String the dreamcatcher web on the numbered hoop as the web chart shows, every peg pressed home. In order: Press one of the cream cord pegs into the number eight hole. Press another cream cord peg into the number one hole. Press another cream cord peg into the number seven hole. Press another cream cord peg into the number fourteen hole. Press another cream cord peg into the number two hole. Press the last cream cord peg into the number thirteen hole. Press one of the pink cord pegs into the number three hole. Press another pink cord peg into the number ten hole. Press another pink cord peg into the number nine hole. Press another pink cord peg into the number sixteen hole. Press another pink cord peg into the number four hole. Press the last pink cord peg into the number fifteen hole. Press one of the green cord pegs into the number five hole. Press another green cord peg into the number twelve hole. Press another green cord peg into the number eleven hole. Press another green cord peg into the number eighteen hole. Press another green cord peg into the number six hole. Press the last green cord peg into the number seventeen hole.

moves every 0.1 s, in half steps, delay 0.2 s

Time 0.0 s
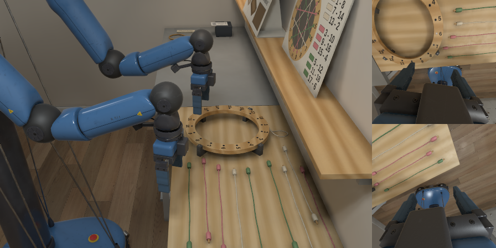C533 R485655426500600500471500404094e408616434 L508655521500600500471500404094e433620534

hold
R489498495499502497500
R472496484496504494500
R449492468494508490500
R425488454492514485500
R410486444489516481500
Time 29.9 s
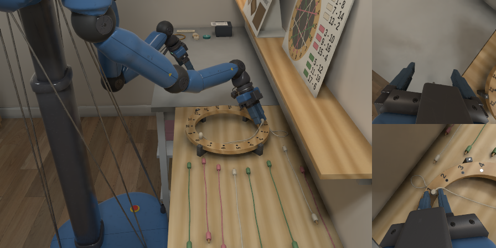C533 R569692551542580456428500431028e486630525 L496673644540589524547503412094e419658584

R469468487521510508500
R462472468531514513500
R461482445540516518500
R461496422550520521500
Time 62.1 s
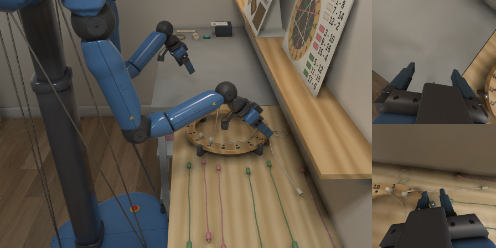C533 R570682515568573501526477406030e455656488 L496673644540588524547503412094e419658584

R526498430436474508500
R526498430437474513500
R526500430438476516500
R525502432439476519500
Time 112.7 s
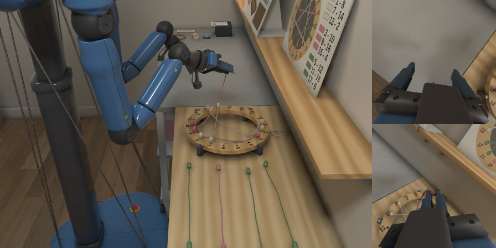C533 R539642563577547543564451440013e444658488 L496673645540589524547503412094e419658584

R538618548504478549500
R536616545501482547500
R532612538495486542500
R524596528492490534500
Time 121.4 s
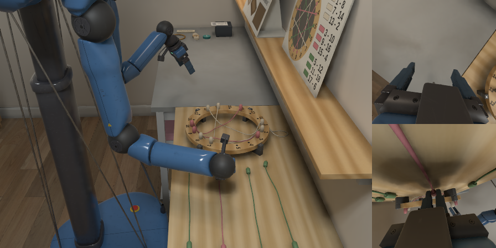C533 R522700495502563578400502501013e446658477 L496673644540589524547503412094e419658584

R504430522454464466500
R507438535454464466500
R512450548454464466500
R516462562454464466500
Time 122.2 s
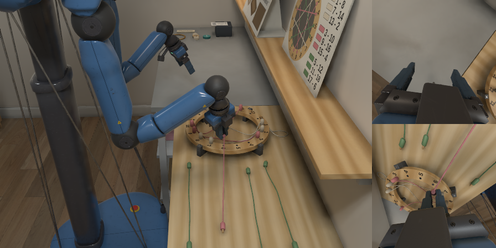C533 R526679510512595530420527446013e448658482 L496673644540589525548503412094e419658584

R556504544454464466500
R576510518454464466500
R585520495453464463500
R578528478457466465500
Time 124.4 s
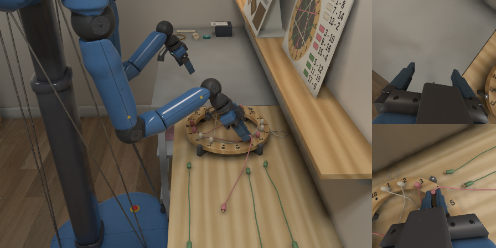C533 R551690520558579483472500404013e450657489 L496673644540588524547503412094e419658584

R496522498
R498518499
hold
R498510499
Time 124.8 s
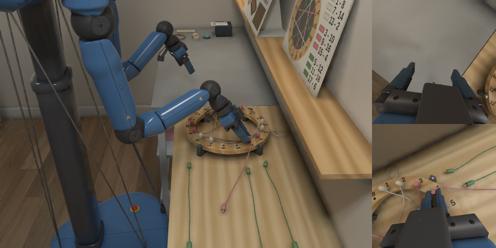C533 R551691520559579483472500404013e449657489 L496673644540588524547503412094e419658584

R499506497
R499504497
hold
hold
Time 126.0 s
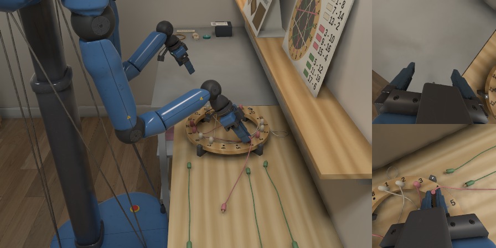C533 R551692520558580483472500404014e450657489 L496673644540588524547503412094e419658584

R493488501502500496505
R480470504506496492500
R468460484507498490500
R460458446505506489500
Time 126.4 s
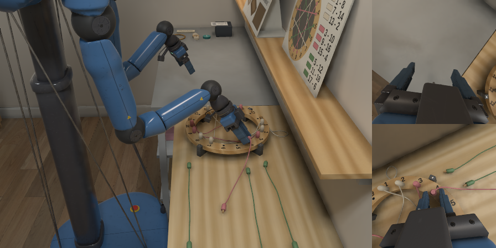C533 R551692520558580483472500404028e449657489 L496673644540589524547503412094e419658584

R462468420494504495500
R472486417472490506500
R482498424454478515500
R485502428445472520500
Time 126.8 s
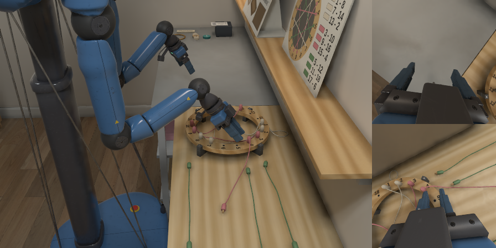C533 R543683511563576484472504404028e438658482 L496673644540589524547503412094e419658584

R484500429445470526500
R484500429445470530500
R484500429448472532500
R482500428451474536500
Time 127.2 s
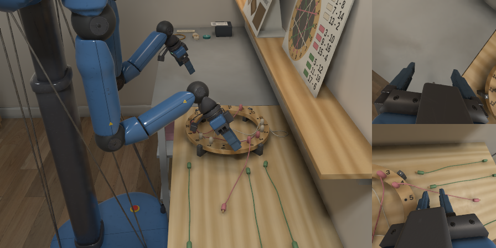C533 R539683497558576470490470405028e435658480 L496673644540589524547503412094e419658584

R482498428453474541500
R481500430454474544500
R480502432458476548500
R480504432461478552500
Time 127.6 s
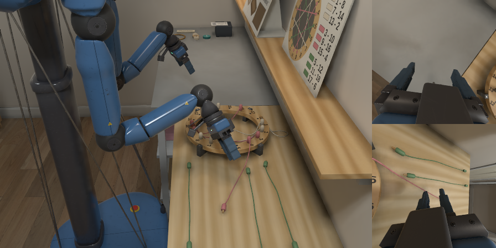C533 R535683481546575453522439424028e436658481 L496673644540588524547503412094e419658584

R479506434464478554500
R480508437469480558500
R481510439474484561500
R481514444478484563500
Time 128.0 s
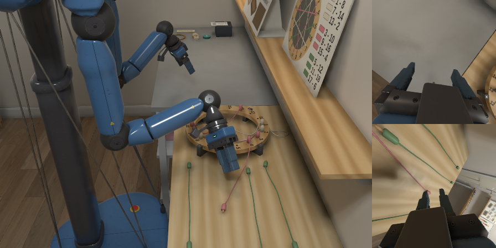C533 R530684466528572437558435451028e440658482 L496673644540589524547503412094e419658584

R482520451482484563500
R483526458486486564500
R486528470489488557500
R492528485494492544500
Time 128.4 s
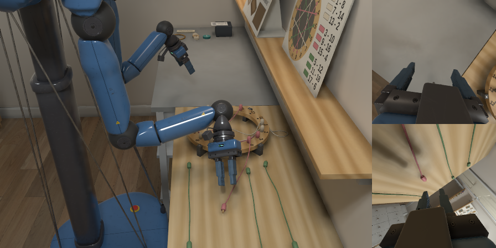C533 R526687452501567426591468472028e447658483 L496673644540589524547503412094e419658584

R496520496496496525500
R498508499
R500500500499498502500
hold
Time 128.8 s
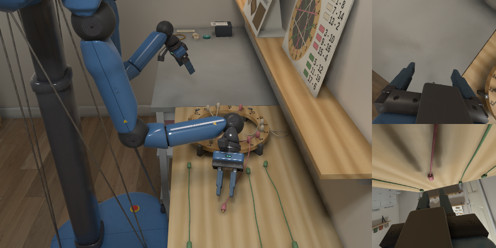C533 R523693448484561422598498479028e453657483 L496673644540589524547503412094e419658584

hold
hold
R500522500
R499542502501502498500
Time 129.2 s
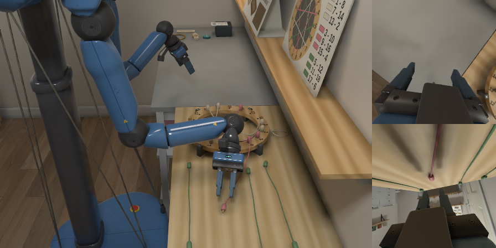C533 R523693448484560421598500480028e454657483 L496673644540589524547503412094e419658584

R499542502
R500532500
R500522500
R500512500500500500472
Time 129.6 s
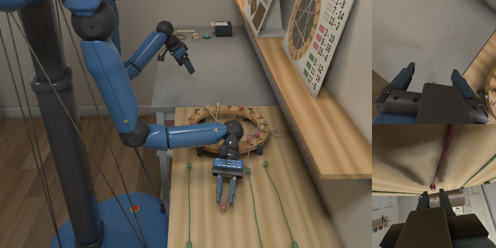C533 R523701448484560422598500479028e454657483 L496673644540589524547503412094e419658584

hold
hold
R500500500
hold
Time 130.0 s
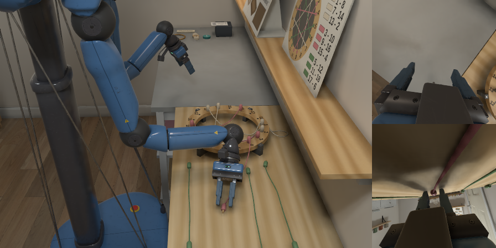C533 R523703448484560422598500479028e455657483 L496673644540589524547503412094e419658584

hold
R499496502501500498500
R502478505503498490500
R504454511504496479500
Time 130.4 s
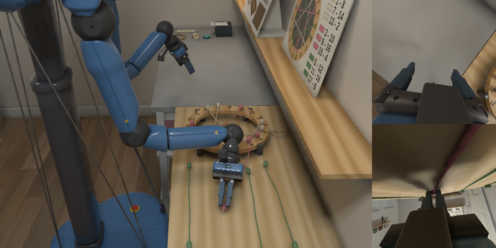C533 R523703448484560422598500479013e454657483 L496673644540589524547503412094e419658584

R505422521505494467500
R505396525508492457500
R505380525509492451500
R505376525508492453500
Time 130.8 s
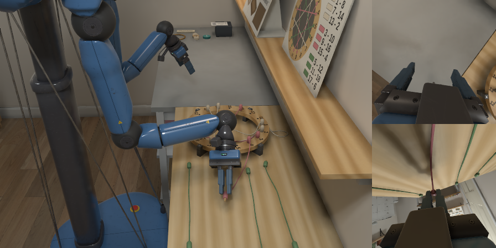C533 R525690451499565424597481483013e448658483 L496673644540589524547503412094e419658584

R508374529509492455500
R511374532509492455500
R511380541508494453500
R512384553510496449500
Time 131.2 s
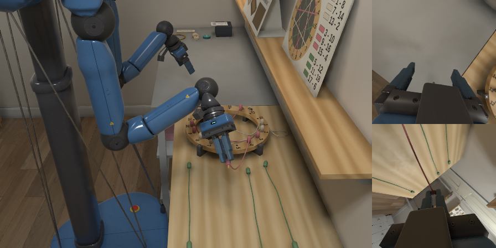C533 R526663457527565429585449486013e440658482 L496673644540588524547503412094e419658584

R516392571521498445500
R522402587528496445500
R526416600533494452500
R528426610537492458500
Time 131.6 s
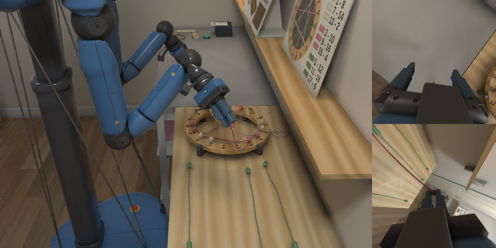C533 R529638470554557438560422481013e442658483 L496673644540588525547503412094e419658584

R530438620539492466500
R529450626539490475500
R526466631537490485500
R522478636536488491500
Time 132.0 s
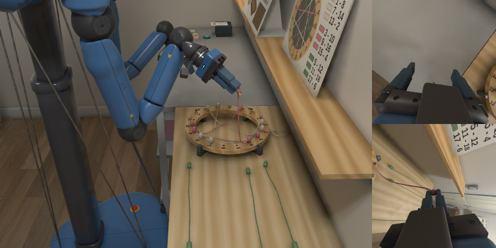C533 R534625491571552453538415464013e451657491 L496673644540589525547503412094e419658584

R518494639535488502500
R514508637533490510500
R509522634530492515500
R504538631525492521500
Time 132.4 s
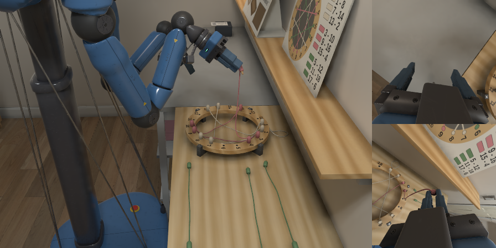C533 R540620524577558475537427443013e461652504 L496673644540589525548503412094e419658584

R500562621521494529500
R497582608518498536500
R496598592515502541500
R496608581513504542500
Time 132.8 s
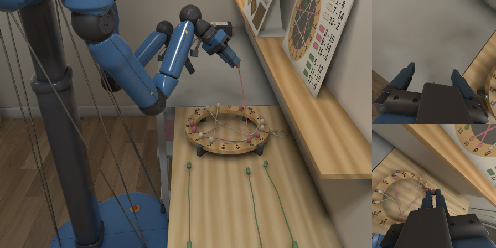C533 R541630550567574490550445433013e466646515 L496673644540589524547503412094e419658584

R496614574513506540500
R494616571518506536500
R496614567530504521500
R498612562543502504500
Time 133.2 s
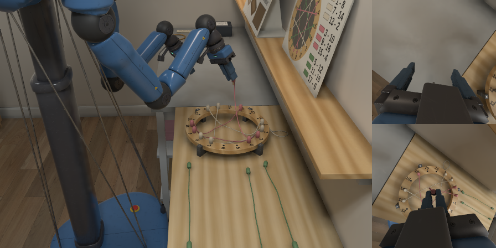C533 R541654568542591496560469426013e470643519 L496673644540589524547503412094e419658584

R499608555551504487500
R499598547551506479500
R496574530538506483500
R496546516521504490500
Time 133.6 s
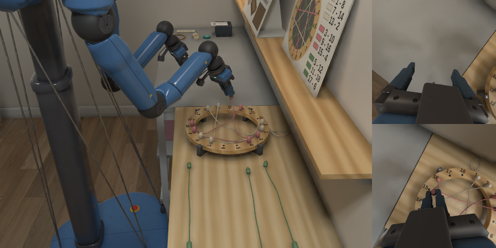C533 R541678581543587523558493419013e465648512 L496673644540589524547503412094e419658584

R498524508509502496500
R499512502
R500504500
hold
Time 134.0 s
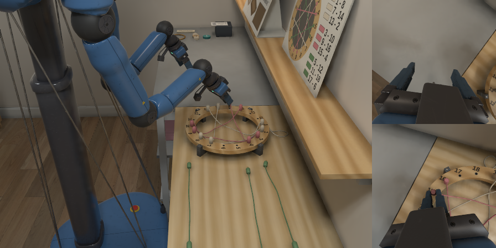C533 R540686584550580533556500417013e459652506 L496673644540589524547503412094e419658584

hold
hold
hold
hold
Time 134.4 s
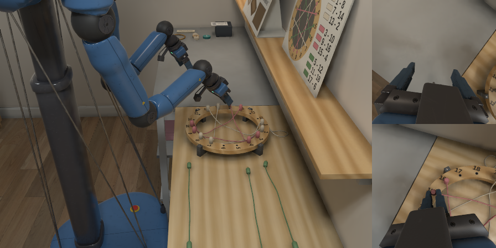C533 R540687584550580533556500417013e458652505 L496673644540589524547503412094e419658584

R500504500
R500508500
R498510499
R498510499
R498512499
R498514499
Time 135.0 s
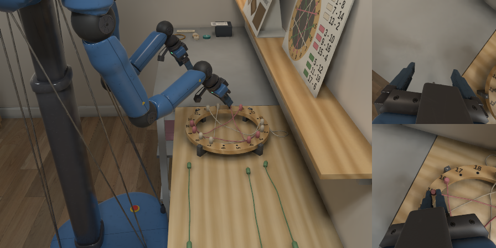C533 R540688584550580533556500417013e458652505 L496673644540589524547503412094e419658584

R499516497500500500500
R499520497
R499520497
R499522497
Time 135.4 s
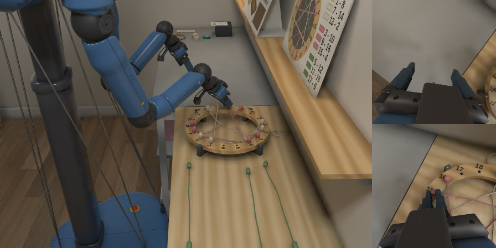C533 R540690584551579534556500417013e458653505 L496673644540588524547503412094e419658584

R499520497
hold
R499510497
R499504497
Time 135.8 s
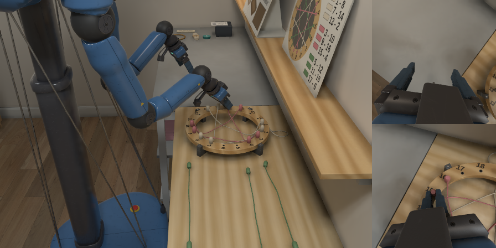C533 R540691584551579534556500417013e458653504 L496673644540588524547503412094e419658584

hold
hold
hold
hold
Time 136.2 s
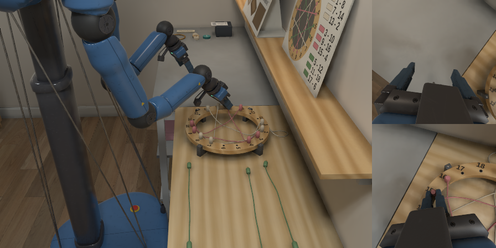C533 R540691584550579534556500417013e458653505 L496673644540589524547503412094e419658584

hold
R498504499499500502510
hold
hold
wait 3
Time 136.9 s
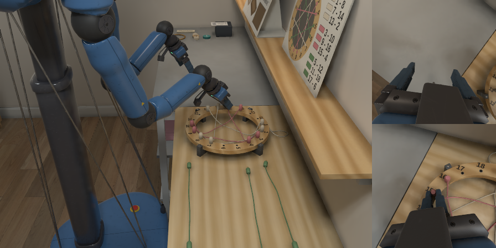C533 R540691584550579534556500417015e458653505 L496673644540588524547503412094e419658584

R496490496501500498505
R487474489505500494500
R481458470516508499500
R482448446530522513500
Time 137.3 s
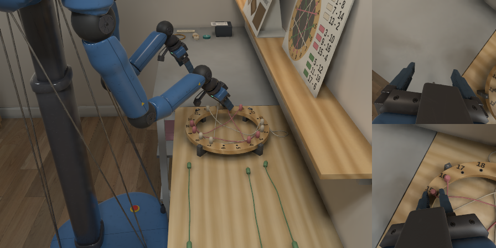C533 R540691584550579534556500417028e457653504 L496673644540589524547503412094e419658584

R493452425537534525500
R506466411535540533500
R515480407533542537500
R519490404530544538500
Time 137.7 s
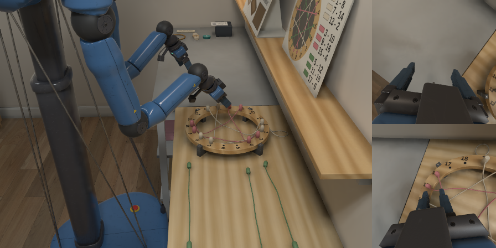C533 R536681573550576541542520411028e451656495 L496673644540588524547503412094e419658584

R519494404528544538500
R519496404528544538500
R518498406528544538500
R518500406527544540500
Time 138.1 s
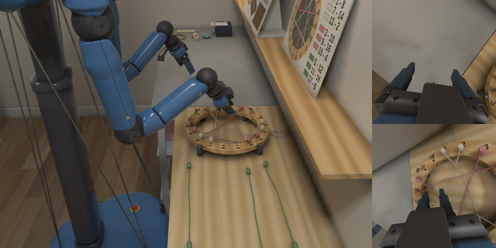C533 R539678552542579545503548413028e449657488 L496673644540589524547503412094e419658584

R518500406527544540500
R518502406528544538500
R517504408528542538500
R518506411527540540500
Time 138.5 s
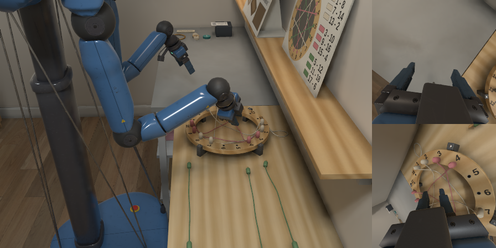C533 R543678531534580550459560431028e449657484 L496673644540589524547503412094e419658584

R517512412528538543500
R515518416529536546500
R514524422529534546500
R512530430528530547500
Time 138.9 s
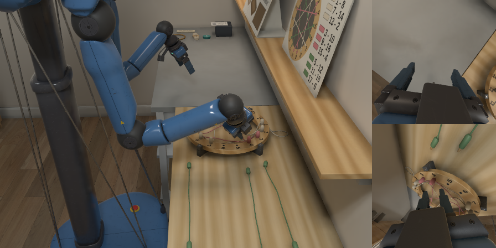C533 R546680511527577558425554463028e454657480 L496673644540588524547503412094e419658584

R508534439529526550500
R506538452529522550500
R504536466524516546500
R500532482518508536500
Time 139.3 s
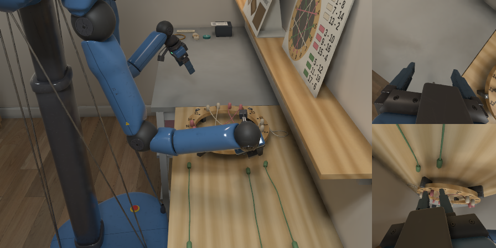C533 R548686496514570570404527493028e463654474 L496673644540589524547503412094e419658584

R498522495512504521500
hold
R497500501499500502500
hold
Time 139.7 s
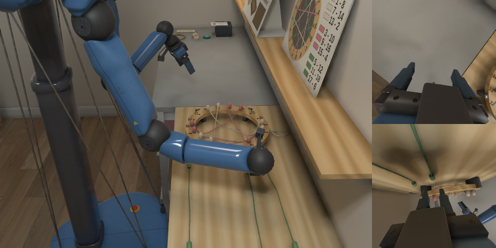C533 R549693491503560580400501503028e471651469 L496673644540589524547503412094e419658584

R500500500
hold
hold
hold
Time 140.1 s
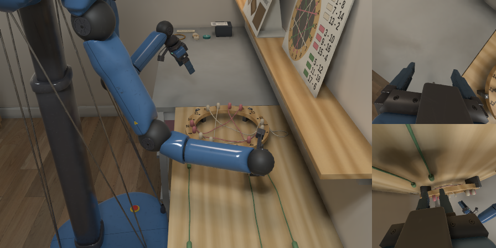C533 R548693491502560580400500503028e472651469 L496673644540589524547503412094e419658584

R500522500
R500542500
R500542500
R501532498
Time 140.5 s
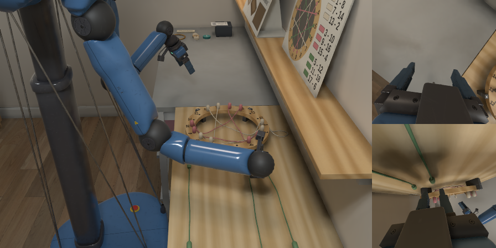C533 R548696491502560580400500503028e472650469 L496673644540589524547503412094e419658584

R501522498
R498512499500500500472
hold
R500500500
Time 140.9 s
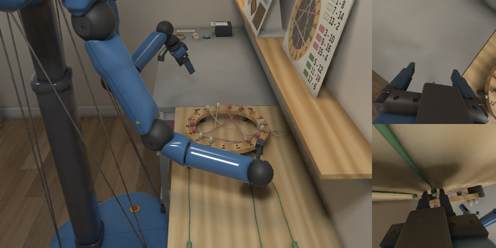C533 R549703491502560580400500503028e473650469 L496673644540589524547503412094e419658584

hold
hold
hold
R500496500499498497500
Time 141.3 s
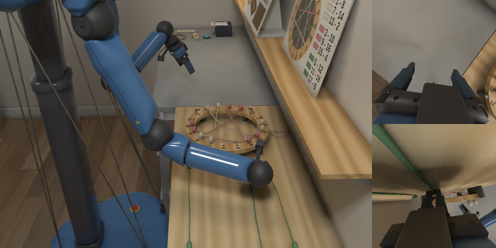C533 R549703491502560580400500503013e473650469 L496673644540589524547503412094e419658584

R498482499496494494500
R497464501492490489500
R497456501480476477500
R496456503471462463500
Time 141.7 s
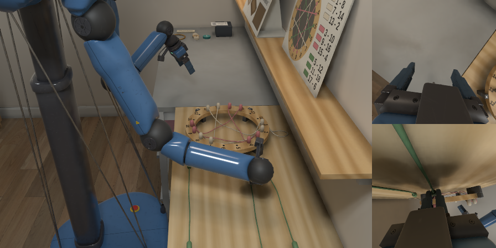C533 R548700490502562579400503500013e473650469 L496673644540589524547503412094e419658584

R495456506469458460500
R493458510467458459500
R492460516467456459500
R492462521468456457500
